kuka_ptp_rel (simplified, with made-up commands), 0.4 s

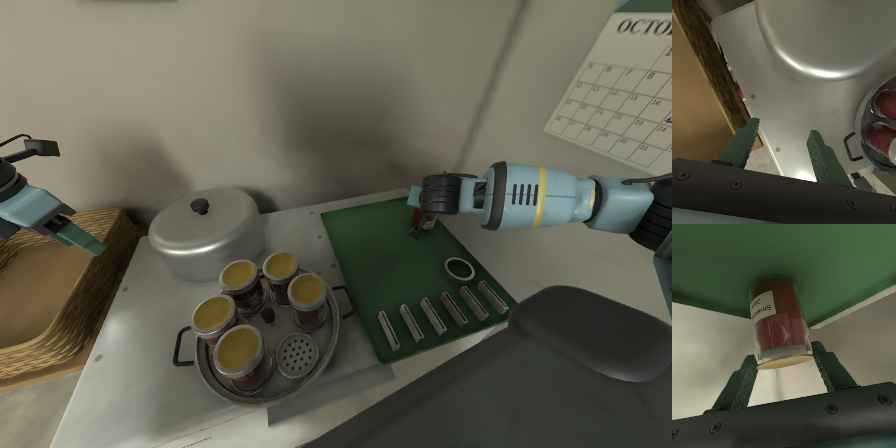R joints 110 71 -100 115 33 -84 -80, 536 -479 104, 53 -55 -64, 72 69 0, 65. L joints 139 38 -115 80 -69 75 -6, 606 255 203, 13 -11 -99, -67 -74 -1, 58. Torso joints 432. Base. Camera 176 -34 498, 67 -30 -68, -41 -91 0

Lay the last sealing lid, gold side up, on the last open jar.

R: PTP_REL {A1 -0.38, A2 0.02, A3 0.03, A4 -0.67, A5 0.30, A6 1.00, A7 -0.03}
R: GRIP(61.1)
L: PTP_REL {A1 -0.02, A2 -0.04, A3 0.00, A4 -0.06, A5 0.01, A6 0.01, A7 -0.01}
